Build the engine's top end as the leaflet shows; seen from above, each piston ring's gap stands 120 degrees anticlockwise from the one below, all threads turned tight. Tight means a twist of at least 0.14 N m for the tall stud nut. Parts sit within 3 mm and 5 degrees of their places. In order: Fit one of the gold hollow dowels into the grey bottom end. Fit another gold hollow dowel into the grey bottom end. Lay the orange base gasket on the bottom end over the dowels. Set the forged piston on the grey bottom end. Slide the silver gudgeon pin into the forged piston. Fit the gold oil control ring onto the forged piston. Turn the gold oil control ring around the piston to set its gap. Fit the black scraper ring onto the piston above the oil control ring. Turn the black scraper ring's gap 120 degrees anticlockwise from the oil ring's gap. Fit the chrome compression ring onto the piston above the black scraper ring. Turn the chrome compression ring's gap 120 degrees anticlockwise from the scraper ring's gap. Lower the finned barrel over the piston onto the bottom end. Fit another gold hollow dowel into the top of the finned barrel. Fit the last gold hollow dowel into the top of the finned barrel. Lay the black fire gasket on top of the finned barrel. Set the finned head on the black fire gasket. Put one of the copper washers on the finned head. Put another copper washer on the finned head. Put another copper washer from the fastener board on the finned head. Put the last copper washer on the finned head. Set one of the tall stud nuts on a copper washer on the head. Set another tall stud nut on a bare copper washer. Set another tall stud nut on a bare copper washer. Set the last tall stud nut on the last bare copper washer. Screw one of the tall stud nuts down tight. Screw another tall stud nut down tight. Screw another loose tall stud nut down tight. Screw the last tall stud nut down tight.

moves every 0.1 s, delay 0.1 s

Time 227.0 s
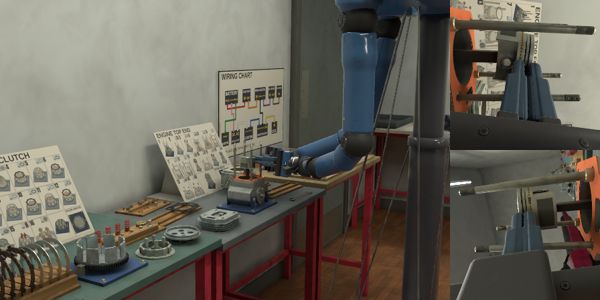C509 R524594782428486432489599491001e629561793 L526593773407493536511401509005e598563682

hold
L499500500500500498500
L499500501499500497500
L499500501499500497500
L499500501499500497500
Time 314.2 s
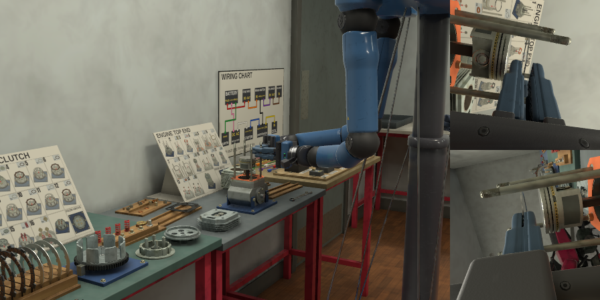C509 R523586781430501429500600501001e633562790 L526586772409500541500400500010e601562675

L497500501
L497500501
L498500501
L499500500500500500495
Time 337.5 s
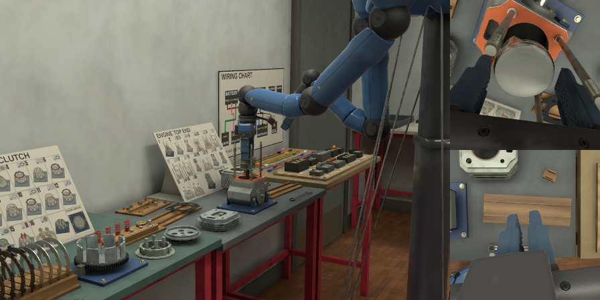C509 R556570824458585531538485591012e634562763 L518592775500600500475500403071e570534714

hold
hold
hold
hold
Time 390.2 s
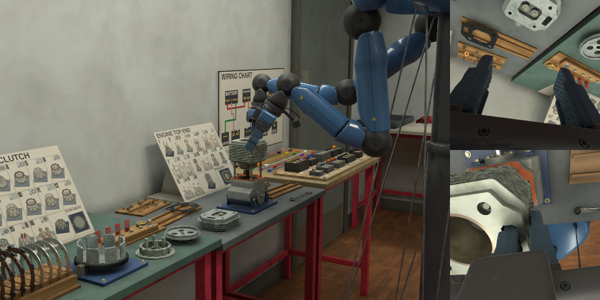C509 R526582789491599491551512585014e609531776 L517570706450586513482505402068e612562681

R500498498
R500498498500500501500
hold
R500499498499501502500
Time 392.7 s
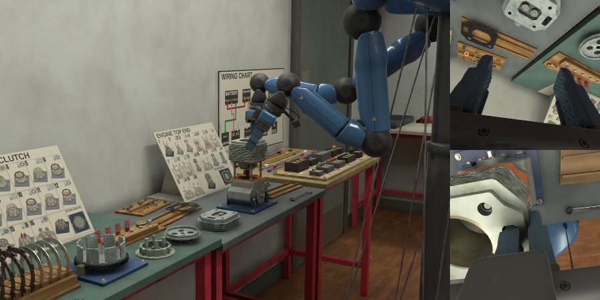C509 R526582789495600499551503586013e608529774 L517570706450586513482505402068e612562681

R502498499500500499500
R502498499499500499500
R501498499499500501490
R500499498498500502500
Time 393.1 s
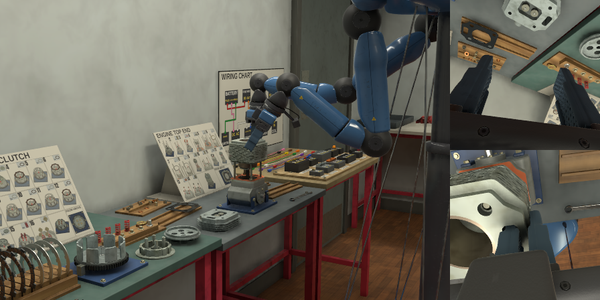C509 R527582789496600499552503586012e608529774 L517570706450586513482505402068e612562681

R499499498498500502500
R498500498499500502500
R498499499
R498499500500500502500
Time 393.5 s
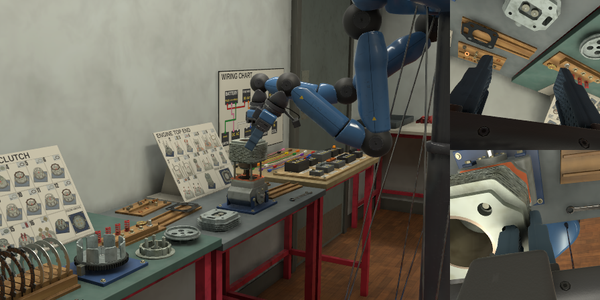C509 R527582789495600498551504586012e608529774 L517570706450586513482505402068e612562681

R498498501501500502500
R498498501502501502500
R499498502502501501500
R500497502502500501500
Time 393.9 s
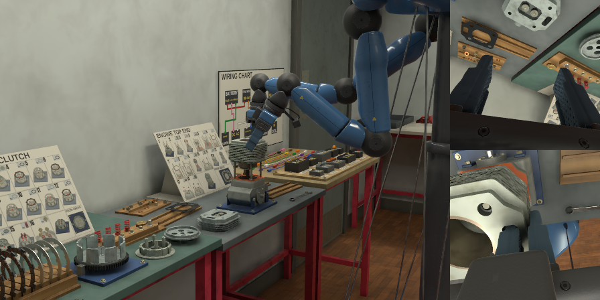C509 R527582789495600499551503586012e608529774 L517570706450586513482505402068e612562681

R501497502502500500500
hold
R501498502
R501499501500501501500
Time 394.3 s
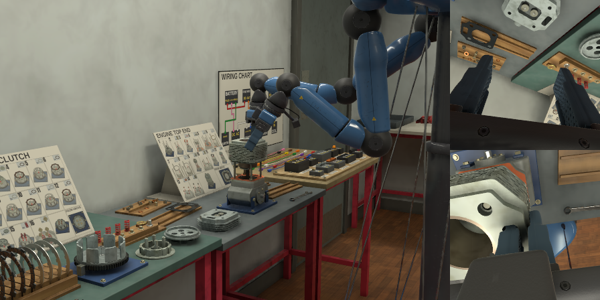C509 R527582789495600501551502586012e608529773 L517570705450586513482505402068e612562681

R500499500499501501500
R499500500
R499499500499500501500
R500499500
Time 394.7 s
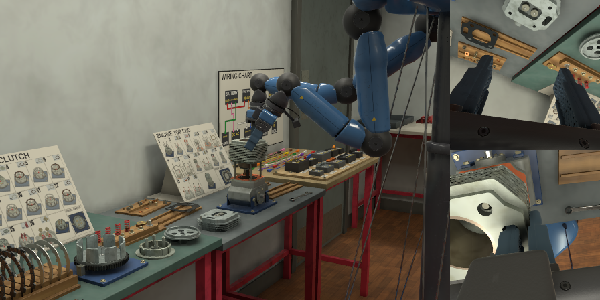C509 R527582789495600500551503586012e608529773 L517570706450586513482505402068e612562681

hold
hold
R500497499499500502500
R500496499497500503500
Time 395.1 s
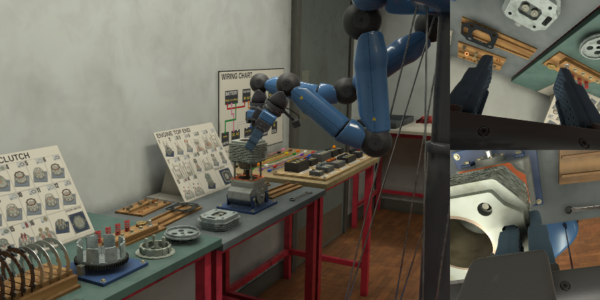C509 R527582789495600499551503586012e608529774 L517570706450586513482505402068e612562681

R499494499496500503500
R499492499496500503500
R499491498495500504500
R500490499495500504500
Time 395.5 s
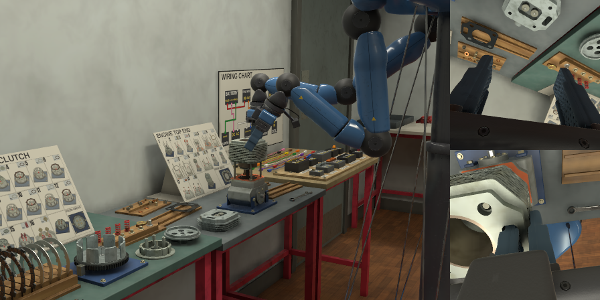C509 R527582789494600497552506586013e608530774 L517570706450586513482505402068e612562681

R500491499495500504500
R500491499495500504500
R500493499
hold
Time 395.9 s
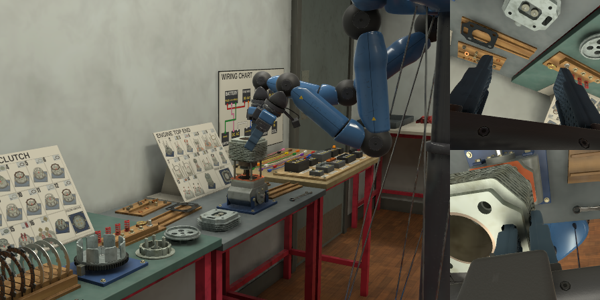C509 R526579789490599492551512585015e610531775 L517570706450586513482505402068e612562681

hold
hold
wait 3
R501496500498501501500
R501498500497501501500
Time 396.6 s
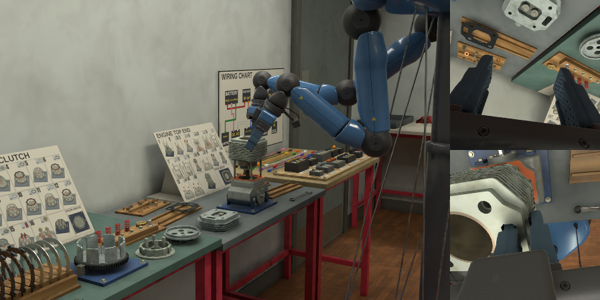C509 R526579789490599491551513585015e610531775 L517570706450586513482505402068e612562681

R501508500
R500516500
R501511499
R500501499
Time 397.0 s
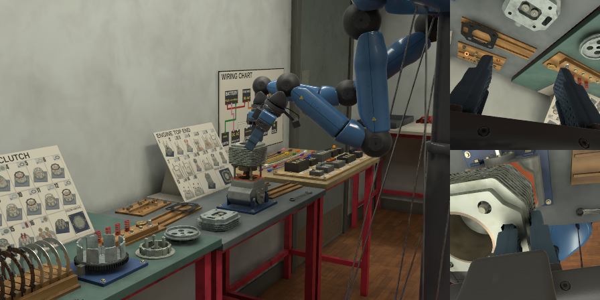C509 R526585789490599490551513585015e610531776 L517570706450586513482505402068e612562681

hold
hold
hold
hold
R501504500
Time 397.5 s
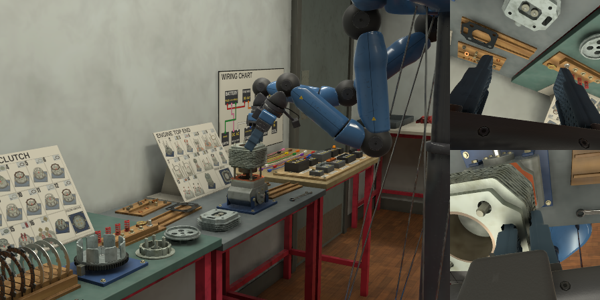C509 R526586789490599490551513585015e610531776 L517570706450586513482505402068e612562681

R501511500
R501508499498501502500
hold
hold
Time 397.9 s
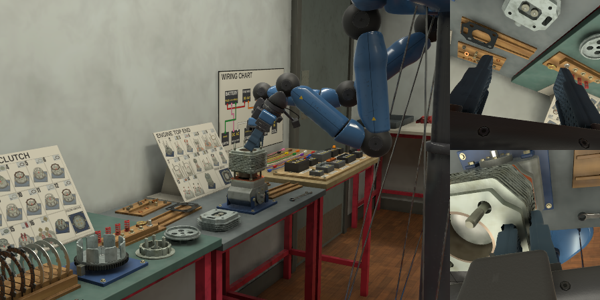C509 R526590789490599490552514584015e611532776 L517570706450586513482505402068e612562681

hold
R500497500
R500499500
R500501500
R501502500
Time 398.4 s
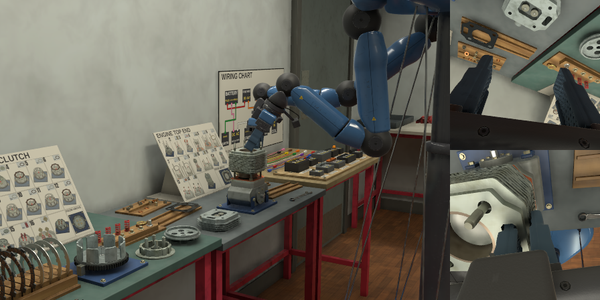C509 R526591789490599490552514585015e610532776 L517570706450586513482505402068e612562681

R501501500
R501501499497501501500
R500501499
R500501500
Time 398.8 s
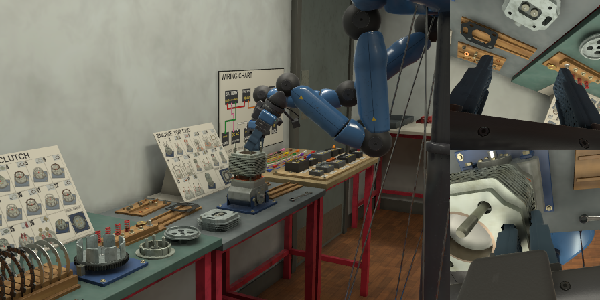C509 R527593789490599489552515584015e611532776 L517570706450586513482505402068e612562681

R500501500
R501501500
R500501500
R500502500
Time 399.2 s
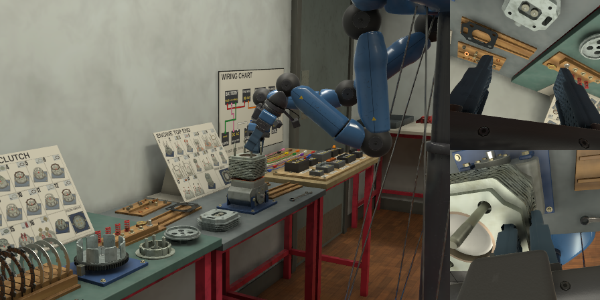C509 R526596789490599489552515584015e610532776 L517570706450586513482505402068e612562681

R500501499
R501499499
hold
hold
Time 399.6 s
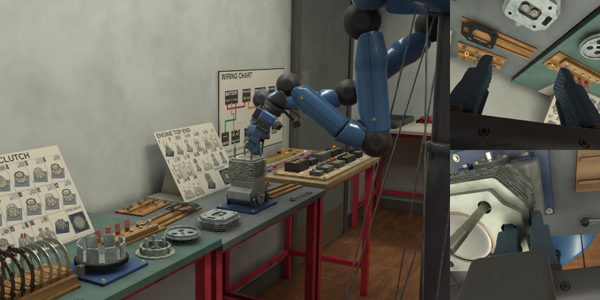C509 R526597789490599489552515584015e610531776 L517570706450586513482505402068e612562681

R501501500503500497510
R501500500506500494500
R502500501505500494503
R501499500504500495500
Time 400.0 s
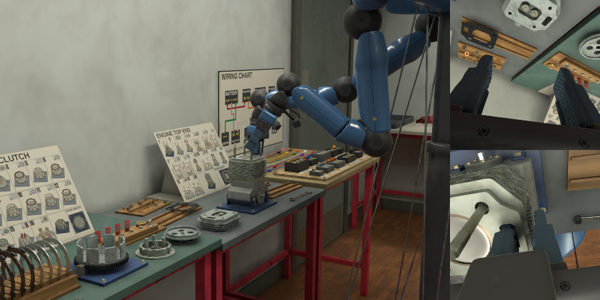C509 R527597790496600496553506585024e607528775 L517570706450586513482505402068e612562681

hold
R500499499501500499500
hold
hold
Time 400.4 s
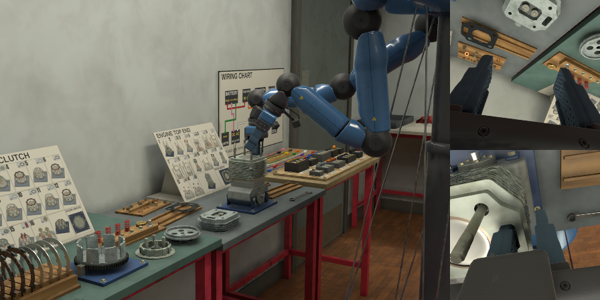C509 R527597790500600500553500585021e605525774 L517570706450586513482505402068e612562681

hold
hold
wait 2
R501500501
hold
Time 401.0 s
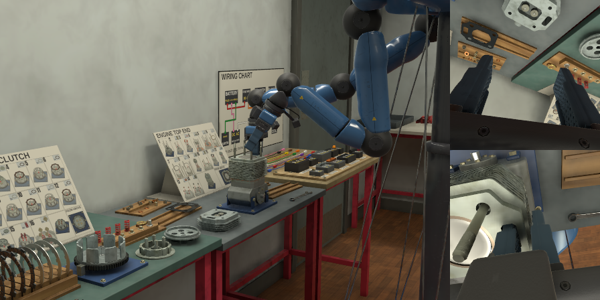C509 R527597789499600500553501585017e605525774 L517570706450586513482505402068e612562681

hold
hold
R501490500
R501478501
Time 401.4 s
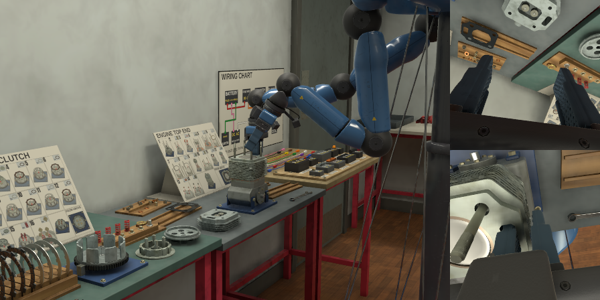C509 R527597790500600500553501585018e605525774 L517570706450586513482505402068e612562681

R500470502500501500500
R502468503500504501500
R511471509501509504500
R522476515502514506500
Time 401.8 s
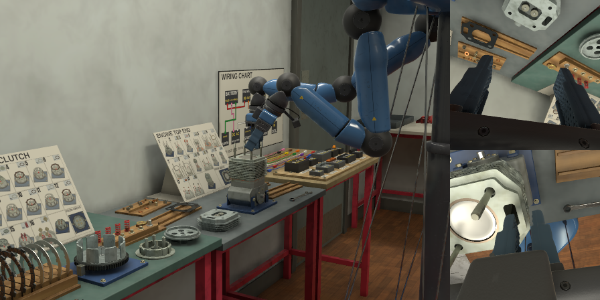C509 R528583791498600500556501583017e606528774 L517570706450586513482505402068e612562681

R534481518503516507500
R544485520503516507500
R549490519503516506500
R550494519503515505500
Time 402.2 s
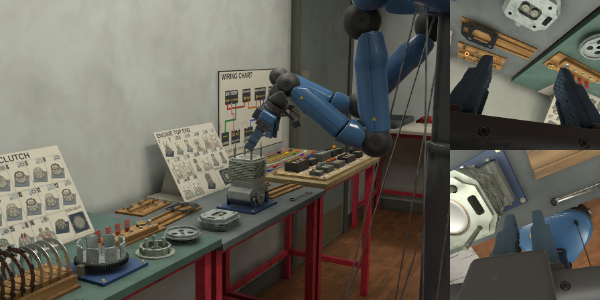C509 R544575799487599506574506567017e621542775 L517570706450586513482505402068e612562681

R551496519504514505500
R551498518504513505500
R551499518504513504500
R551499518504513504500
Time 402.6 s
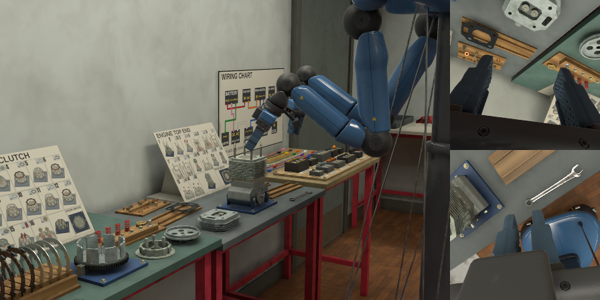C509 R566573808481597514586509551017e640554773 L517570706450586513482505402068e612562681

R552500518504513503500
R552501518504513503500
R552501518505513503500
R552501518505513502500
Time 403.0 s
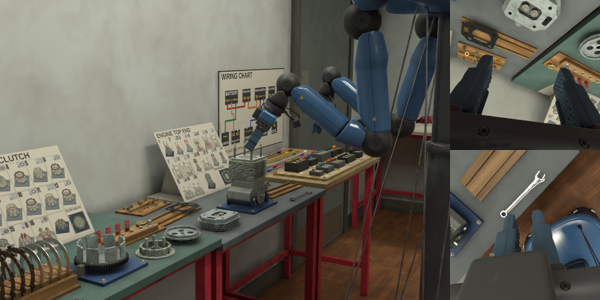C509 R586573815479595523592512536017e658560770 L517570706450586513482505402068e612562681

R552501517505512502500
R553502517505512502500
R553502518505511502500
R552501518505511502500
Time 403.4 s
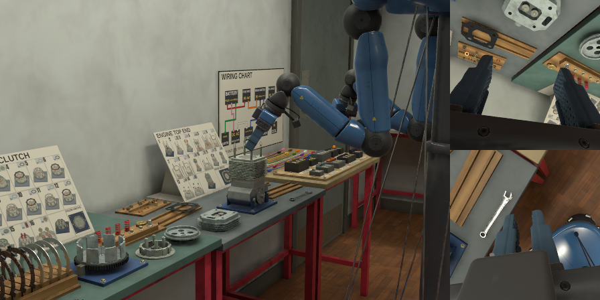C509 R612574824480592534597514517017e674563762 L517570706450586513482505402068e612562681

R552501518505511501500
R552501518505510501500
R552500518504509501500
R552499518504509501500
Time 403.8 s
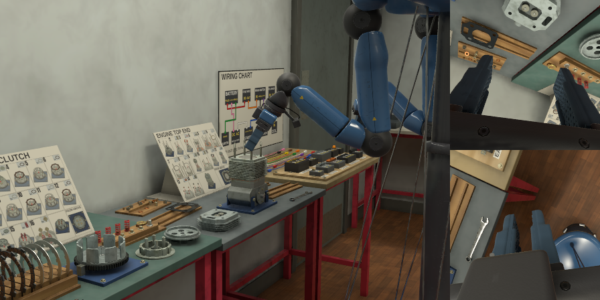C509 R635574832484589543599517503017e683562751 L517570706450586513482505402068e612562681

R549497518504508500500
R545496518503507500500
R533493516503505500500
R519490512502503500500
